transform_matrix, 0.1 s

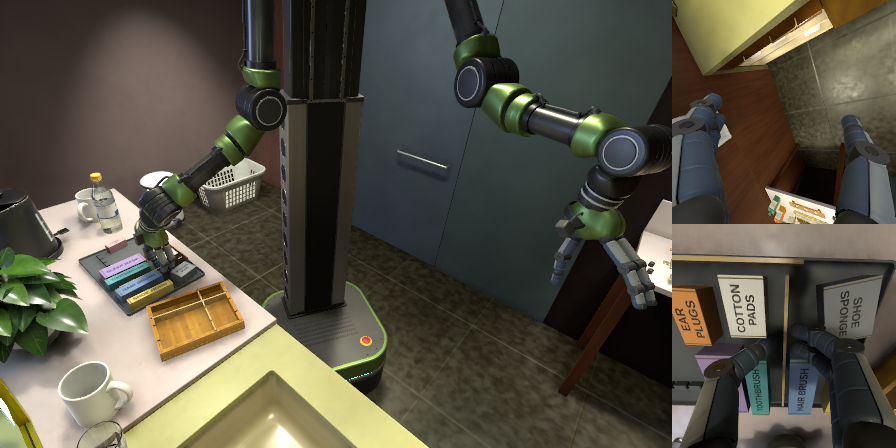R 92 -531 25, 0 0 -100, 81 59 0, 13, tips 0 -15 145, 12 15 146, -12 15 146. L 727 221 305, 48 0 -88, -88 0 -48, 126, tips 0 75 145, 12 -74 147, -12 -74 147. Base. Camera 1002 -383 711, -78 32 -54, 35 94 6
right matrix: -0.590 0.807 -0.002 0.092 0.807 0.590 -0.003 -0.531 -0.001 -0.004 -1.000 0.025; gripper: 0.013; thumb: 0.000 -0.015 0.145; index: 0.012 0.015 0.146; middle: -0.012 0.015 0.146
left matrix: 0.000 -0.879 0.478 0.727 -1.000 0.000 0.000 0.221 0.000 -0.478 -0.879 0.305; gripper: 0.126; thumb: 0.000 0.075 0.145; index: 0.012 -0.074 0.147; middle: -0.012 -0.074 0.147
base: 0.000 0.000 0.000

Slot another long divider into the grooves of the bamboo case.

right matrix: -0.495 0.869 -0.004 0.094 0.869 0.495 -0.002 -0.533 0.000 -0.004 -1.000 0.024; gripper: 0.006; thumb: 0.000 -0.016 0.145; index: 0.012 0.015 0.147; middle: -0.012 0.015 0.147
left matrix: 0.000 -0.878 0.478 0.727 -1.000 0.000 0.000 0.221 0.000 -0.478 -0.878 0.305
